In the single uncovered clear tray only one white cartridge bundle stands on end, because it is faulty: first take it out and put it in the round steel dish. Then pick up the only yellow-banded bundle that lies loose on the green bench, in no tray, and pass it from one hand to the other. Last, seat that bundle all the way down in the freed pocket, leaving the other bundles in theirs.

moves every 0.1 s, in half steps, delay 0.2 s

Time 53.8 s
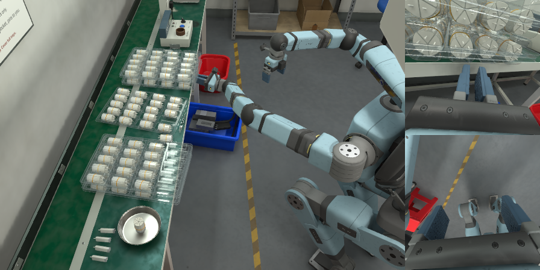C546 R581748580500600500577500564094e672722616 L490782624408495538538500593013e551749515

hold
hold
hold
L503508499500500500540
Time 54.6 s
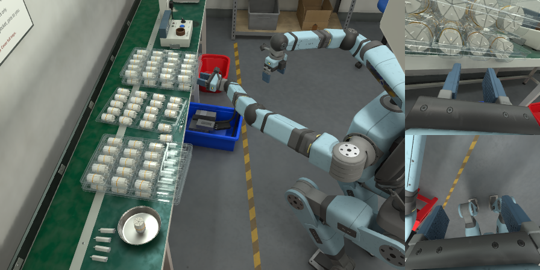C546 R581748580500600500577500564094e672722616 L493784626407495537538500593051e554751517

L513492492473492511500
L501490491468490512500
L500490493468490512500
L500488493467490513500
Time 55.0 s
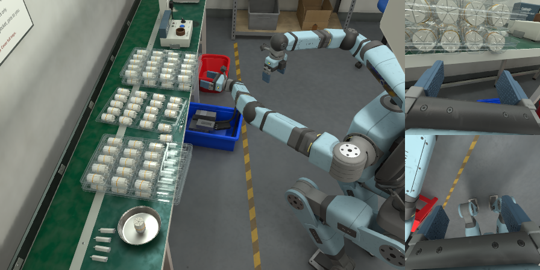C546 R581748580500600500577500564094e672722616 L499783624406495535534515593094e552747516

L500488493467490513500
L500488493467490513500
L500488493467490513500
L500486493468492512500e504480508
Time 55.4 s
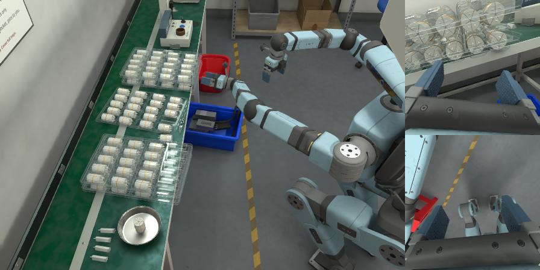C546 R581748580500600500577500564094e672722616 L499780623405493529524542588094e553745517

L500486493466492511500
L500486493467490513500
L500488493467490513500e500504500
L500488493468490512500e498504499
